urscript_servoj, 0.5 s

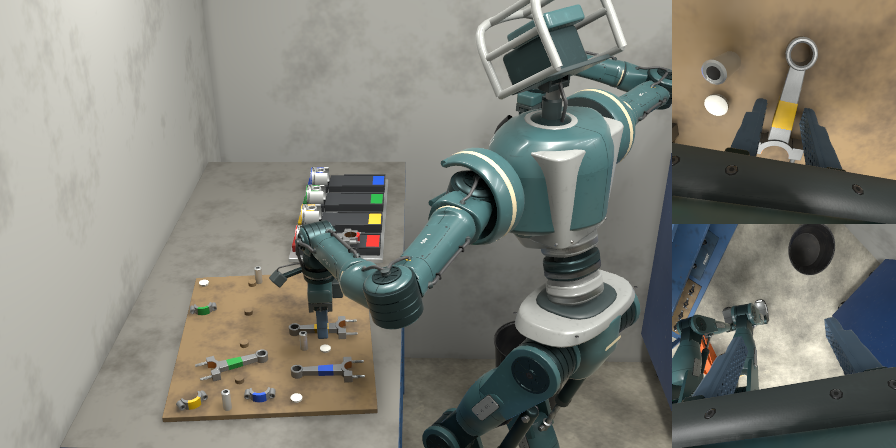R joints 107 92 -87 130 102 -105 40, 292 -370 183, 0 -1 -100, 0 -100 1, 80. L joints 107 108 -119 129 78 -83 68, 256 432 26, 0 0 -100, 72 -70 0, 35. Torso joints 391. Base. Camera -772 1359 1025, 63 -60 -48, -70 -71 -4
servoj([1.8618, 1.6055, -1.5249, 2.2768, 1.7807, -1.8341, 0.7005]) # right
rq_move(69) # right
servoj([1.8646, 1.8930, -2.0756, 2.2529, 1.3584, -1.4565, 1.1933]) # left
rq_move(173) # left
set_torso([0.391])
set_base([0.000, 0.000, 0.0000])

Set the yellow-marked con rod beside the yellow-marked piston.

rq_move(254) # left
set_base([0.000, 0.000, -0.0004])
